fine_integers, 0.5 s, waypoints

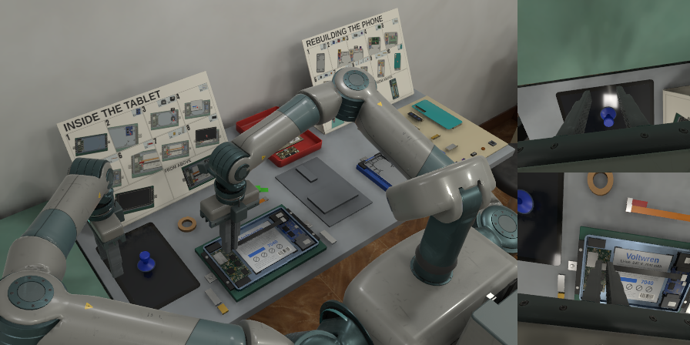R 485 117 52, 1 1 -100, 0 -100 -1, 9. L 581 373 70, -1 0 -100, 100 0 -1, 50. Camera -208 574 1022, 59 -46 -66, -59 -81 3
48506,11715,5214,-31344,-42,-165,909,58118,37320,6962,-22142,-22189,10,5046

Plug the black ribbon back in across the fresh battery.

45092,11673,3248,-31356,-46,-7,443,58141,37322,6944,-22151,-22182,-15,5046
